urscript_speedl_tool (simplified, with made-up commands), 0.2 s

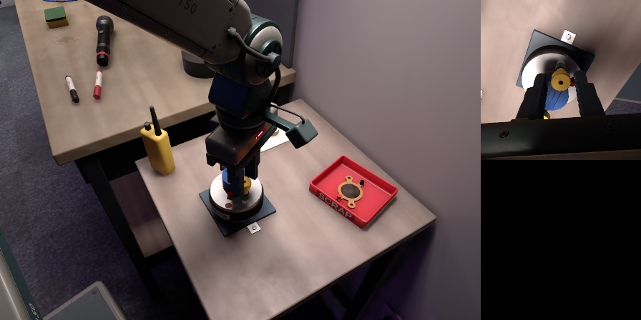R -4 410 347, 0 100 0, -54 0 -84, 30. Base. Camera 511, -2 73 69, 100 2 0

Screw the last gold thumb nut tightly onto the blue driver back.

speedl(in_tool([0.000, 0.000, 0.000, 0.01, -0.01, -0.09]), a=5)
rq_move(185)
set_base([0.000, 0.000, 0.00])
